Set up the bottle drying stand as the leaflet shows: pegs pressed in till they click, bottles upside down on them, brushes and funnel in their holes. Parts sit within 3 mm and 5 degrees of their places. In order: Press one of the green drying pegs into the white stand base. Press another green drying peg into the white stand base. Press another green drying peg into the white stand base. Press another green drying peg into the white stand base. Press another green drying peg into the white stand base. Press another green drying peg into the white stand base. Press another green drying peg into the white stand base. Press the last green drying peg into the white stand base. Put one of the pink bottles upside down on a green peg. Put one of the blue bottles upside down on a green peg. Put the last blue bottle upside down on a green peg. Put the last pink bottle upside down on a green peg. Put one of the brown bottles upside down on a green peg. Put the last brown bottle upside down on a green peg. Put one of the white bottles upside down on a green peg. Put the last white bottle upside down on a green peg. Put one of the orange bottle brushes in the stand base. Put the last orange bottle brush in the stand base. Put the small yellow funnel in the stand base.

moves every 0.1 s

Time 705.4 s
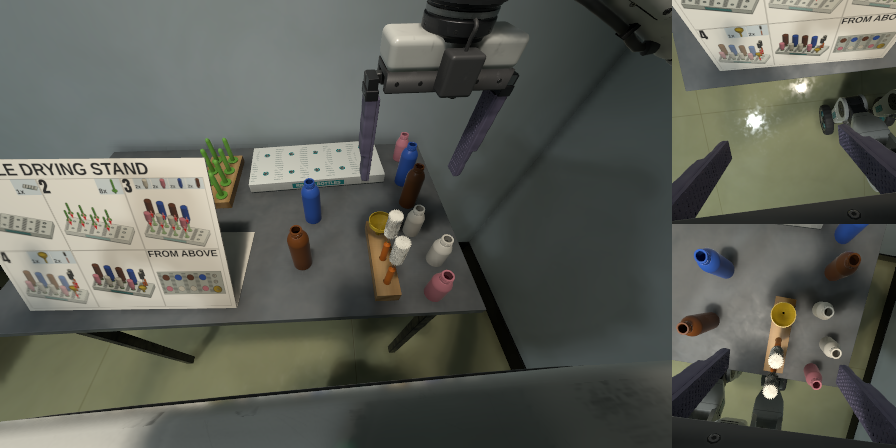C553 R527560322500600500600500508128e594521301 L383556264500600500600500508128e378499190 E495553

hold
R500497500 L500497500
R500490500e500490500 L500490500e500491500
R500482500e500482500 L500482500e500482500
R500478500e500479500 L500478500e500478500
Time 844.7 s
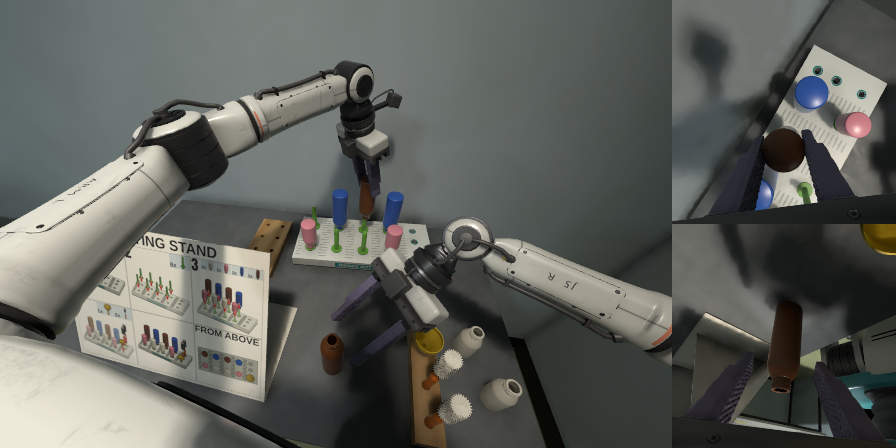C544 R501612292434571473538500407072e602562260 L522595381522597513553500415043e450537324 E520544

R480522491 L500533500
R487514494 L500520500
R493507497 L500509500
R498503499 L500503500
hold
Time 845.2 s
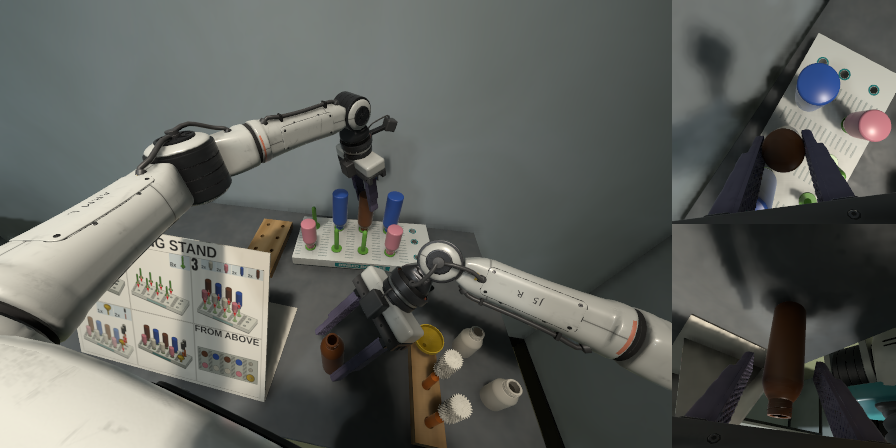C544 R495619289434571473538500407072e599565261 L522605382522597514553500415043e450542324 E520544

hold
R500500501500500500460 L500501500500500501519
R500500501500500500460
R500499500500500500460
hold
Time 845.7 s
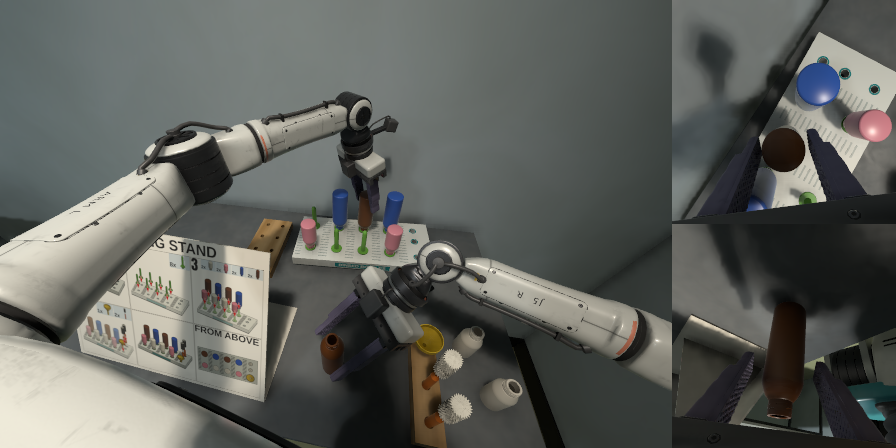C544 R495619289434571473537500407062e599565261 L522605381522597514553500415062e450542323 E520544

hold
R500500500500500500460 L500500500
R500500500500500500490
R500500500500500500490
R500499500500500500490 L500499500
R500495500 L499493499
R500488501500500501500 L497484498500500499500
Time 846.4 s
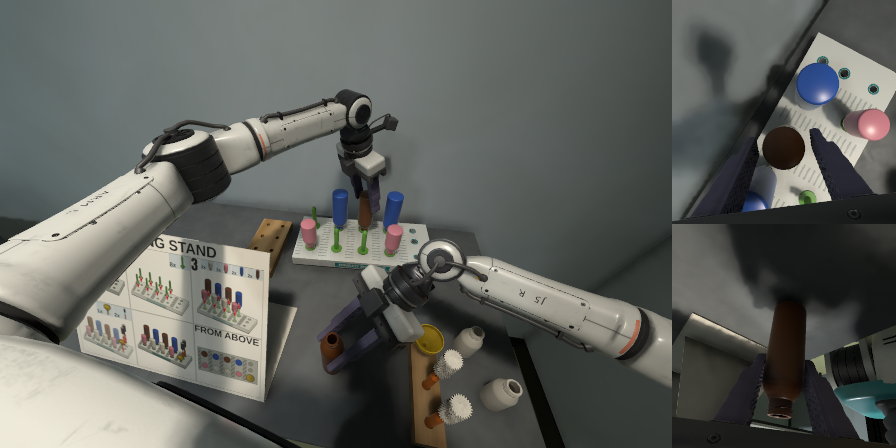C544 R495618289434571474537500407043e599565261 L521603381522597514553500415062e449541323 E520544

R501475502502500506500 L494474496499501498500
R502464503504500511500 L492467494497501496500e485486502
R504459505504500515500 L493464491495501491500e478488502
R506459506505500517500 L492466487492501486500e469496500
R509460506505501518500 L490467486491501484500
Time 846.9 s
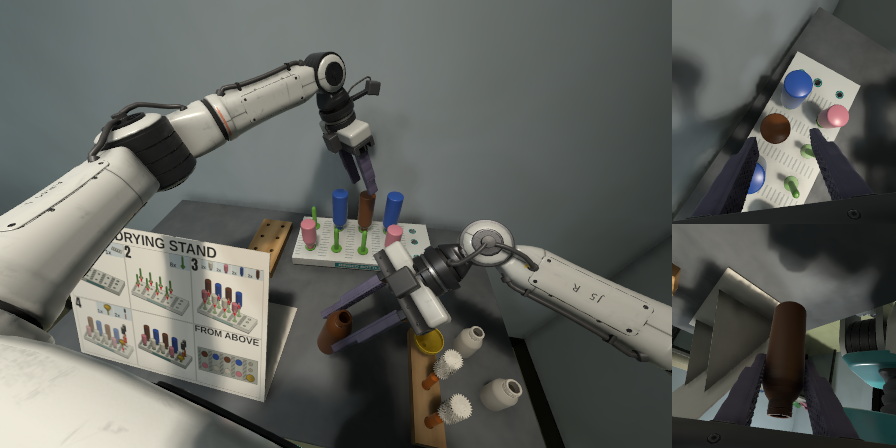C544 R497597292419555479535517408043e606564255 L517585376538592505550484415062e438536324 E520544

R510460506505501518500 L489467484490502484500
R512460506505500518500 L488467482490502484500
R512461506505500518500 L487468482491501484504
R513462506505501518500 L485468480491502484500
R514462506505501518500 L485468479491502483500
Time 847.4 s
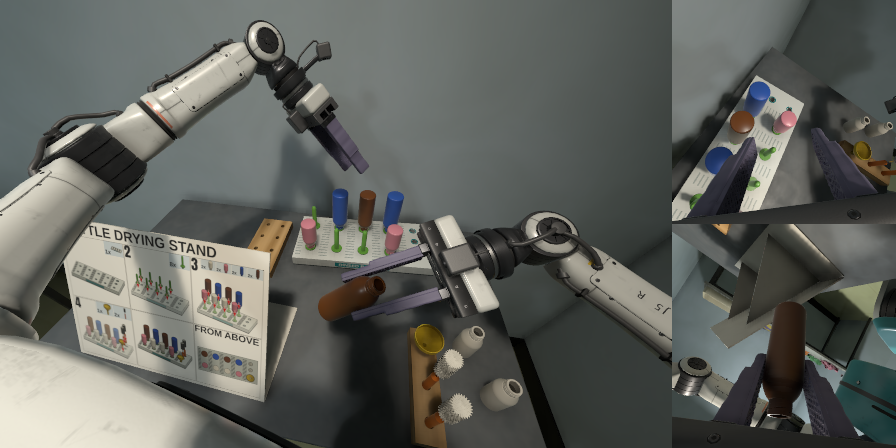C544 R504575295405526485524536410043e611569245 L510566366564576489538456419066e420539321 E520544

R514461507505500518500 L485468479491502483500e470508489
R514462508505500518500 L484468478491502484500e471506488
R514463508505501518500 L483468476491502484500e471508486
R514463509505501519500 L484469475491502484500e474510486
R513463510505500518500 L484469475491502483500e474510484
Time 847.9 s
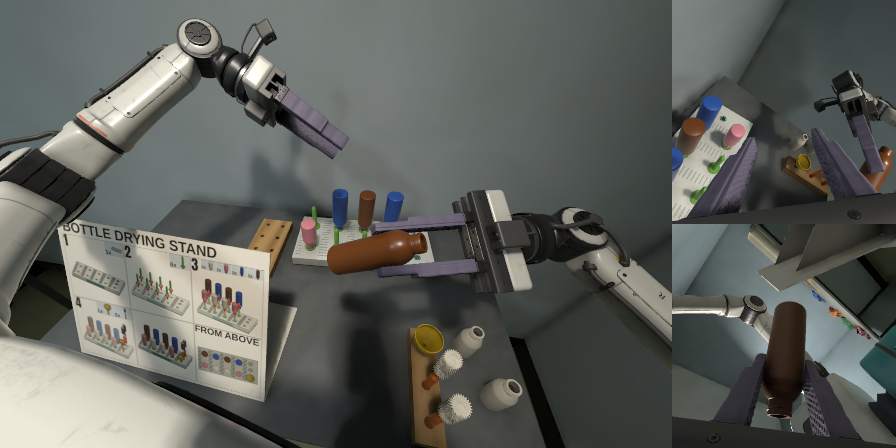C544 R513554300401494487508551414043e610576242 L501549353584550477518435427066e404544314 E520544

R513464512505501518500 L484469474491502483500
R512465514505501518500 L485469472491502483500
R511466516505501518500 L488470470491502483500
R510466518505501518500 L493471469491502484500
R509467520505501518500e480505517 L498472469492502484500e485514483
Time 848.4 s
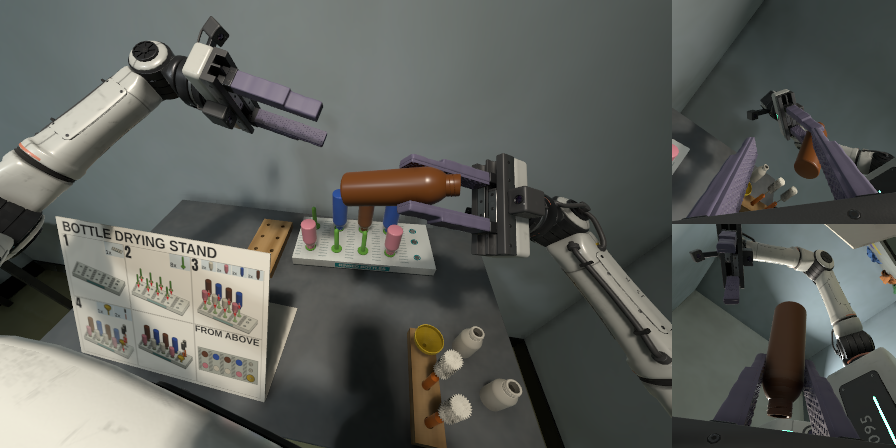C544 R519535308409462486488559420043e601581247 L494532337594517469494421438066e390549304 E520544

R508469522505501518500 L508477471493502484500e495523489
R507471523504501517500 L516484476493502486500e505528495
R504478519503501511500 L516491486496502491500e509521500
R502486513502501505500 L511497494e508511503
R501493507 L506500497e505504503
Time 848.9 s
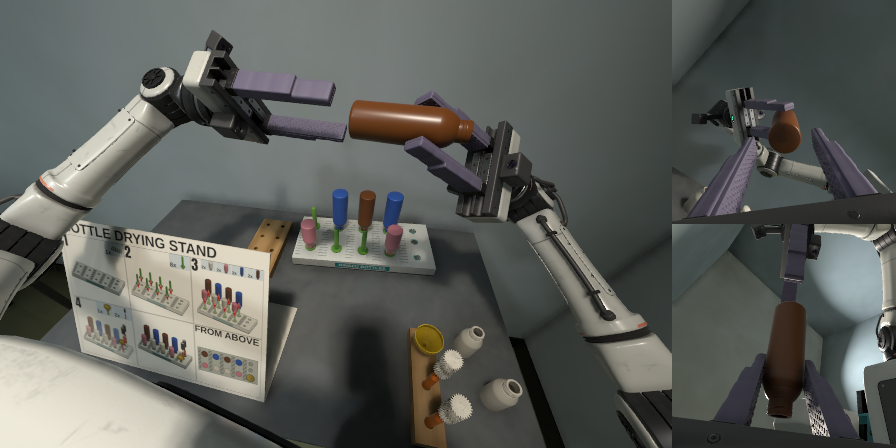C544 R522523318418445484474560424043e590580257 L501526328594498466479419445066e391559301 E520544

Le502502501
hold
L500500500
L501500500
L506499498e505505502
L513498495e511509505
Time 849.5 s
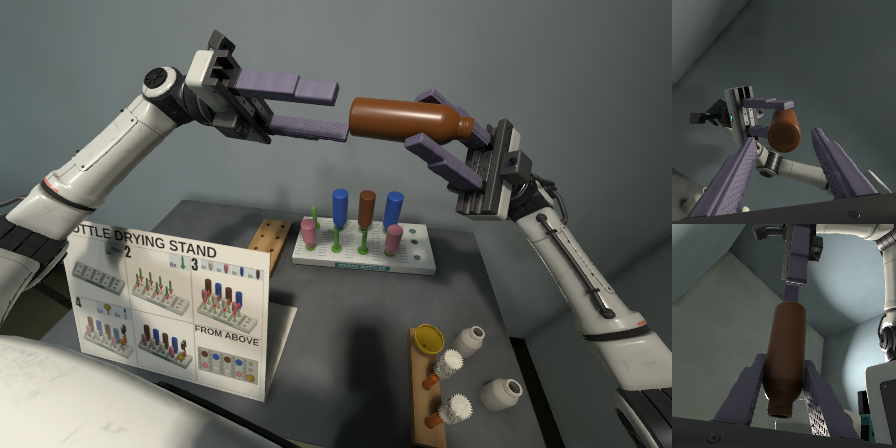C544 R522523318418445485474560424043e590580258 L501526328594498466479419445066e392561302 E520544

L522499492e514508508
R500500500 L528499491
L522499492
L512500495
L504500498
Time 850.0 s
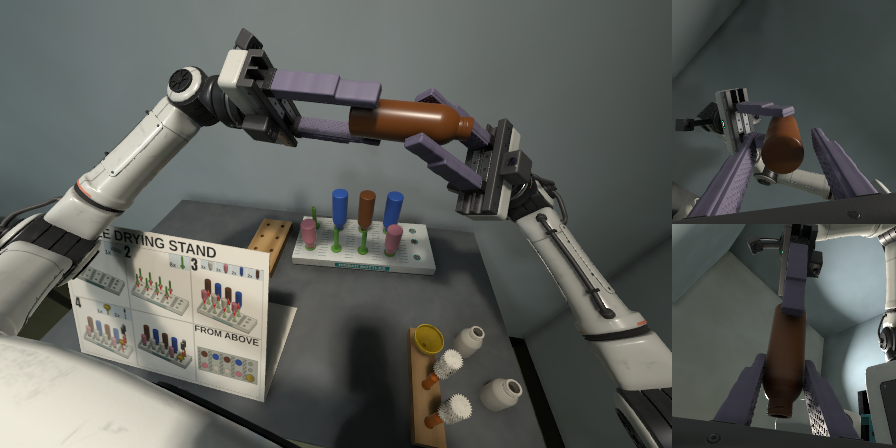C544 R522523318418445485474560424043e590580258 L513525323594498466479420445066e399564305 E520544

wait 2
L500500500500500500460
L500500500500500500460
L500500500500500500460
hold
L500500500500500500460
